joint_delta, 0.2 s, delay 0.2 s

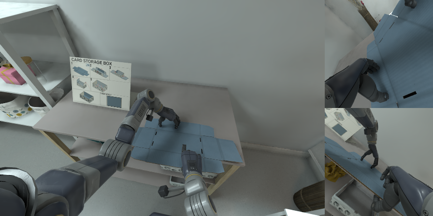R joints 6 -28 -38 119 -46 -39 32, 376 -35 875, 42 6 -90, 90 12 43, 28, tips 17 17 106, 16 77 108, 6 44 74, -10 40 66, -22 39 59. L joints -1 49 -8 40 43 -82 -82, 592 63 817, 2 0 -100, -9 100 -1, 74, tips 15 -2 124, 21 -91 125, 4 -92 125, -13 -92 121, -28 -94 107. Torso joints 600. Base. Camera 109 14 1463, 69 12 -72, 17 -99 0

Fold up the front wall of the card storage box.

R568426537363331698654499t499500500i500500500m500500499r500500500l501501499 L505451491616484445552502t500501500i500500500m500498501r500500500l500500500 B500500500
